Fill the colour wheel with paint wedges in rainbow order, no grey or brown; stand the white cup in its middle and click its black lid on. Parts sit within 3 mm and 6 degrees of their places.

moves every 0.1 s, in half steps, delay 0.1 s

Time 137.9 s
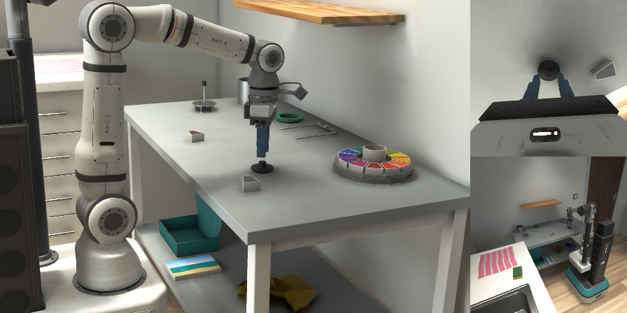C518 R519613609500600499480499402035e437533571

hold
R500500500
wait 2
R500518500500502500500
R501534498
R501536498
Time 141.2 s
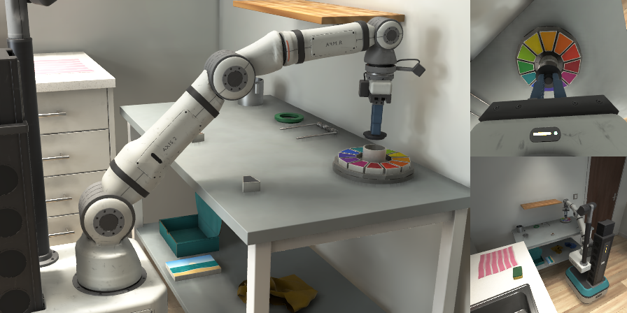C518 R586599611500600499487499401016e499560588

R499508502
R500506500
hold
hold
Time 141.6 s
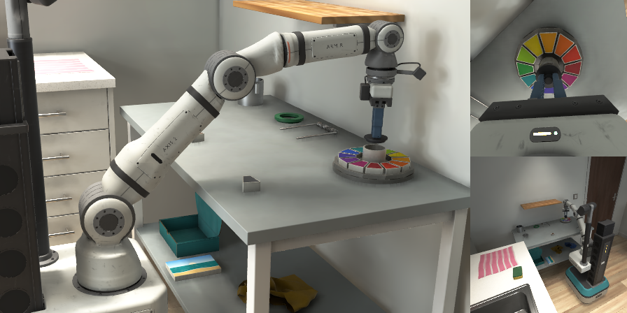C518 R586601611500600499487499401016e498560588

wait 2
R498502499
R497504498
R497508498
R498510499
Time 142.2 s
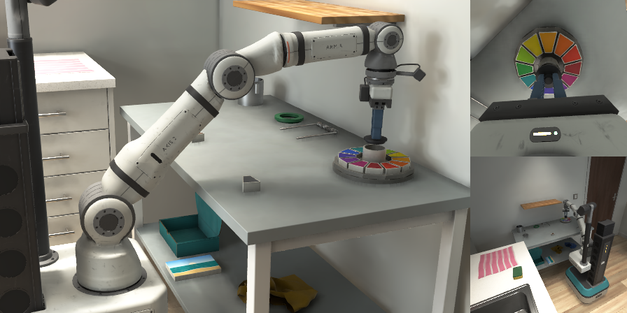C518 R586601611500600499487499401016e498560587

R500510500
R500510500
R500510500
R500512500
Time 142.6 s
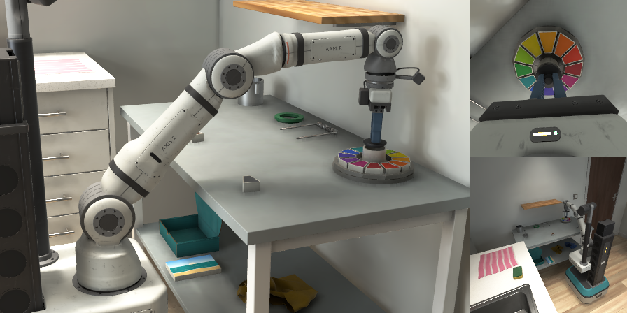C518 R586604611500600499487499401016e497559587

R500512500
R498510499
R498510499
R500510500
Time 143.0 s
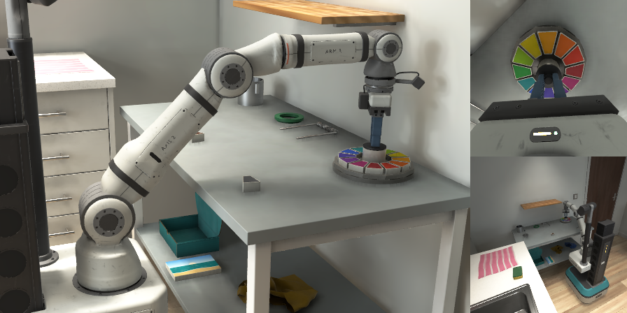C518 R586606610501600499487499401016e497559587

R500514500
R500520500
R500524500
R498526499
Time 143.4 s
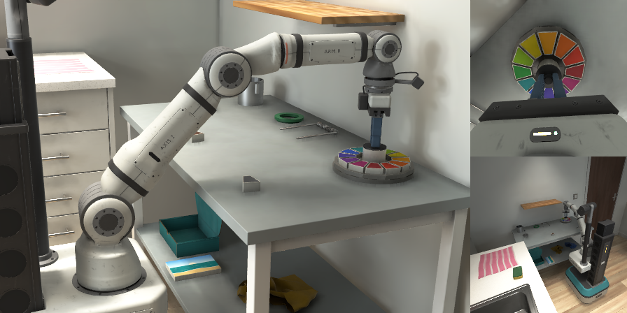C518 R586606610502600499487500401016e496558587

R498530499
R498532499
R498538499
R500542500
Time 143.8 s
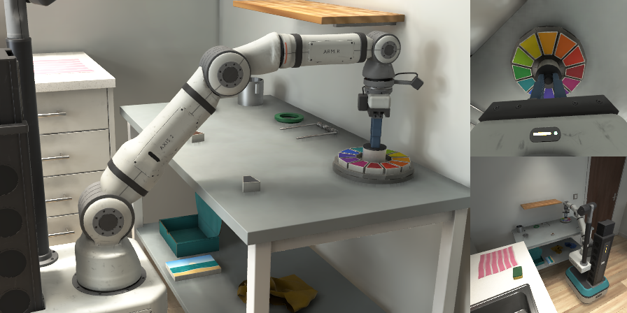C518 R586606610502600499488500401016e496558587

R500546500
R503502500499500502500
R500502500500500503500
hold
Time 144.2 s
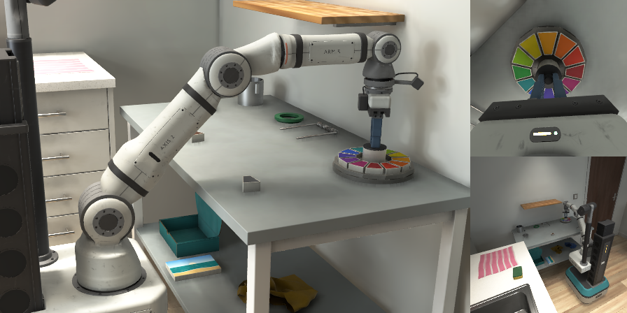C518 R586606611502600499488499401016e496558587

hold
hold
hold
R500500500
hold
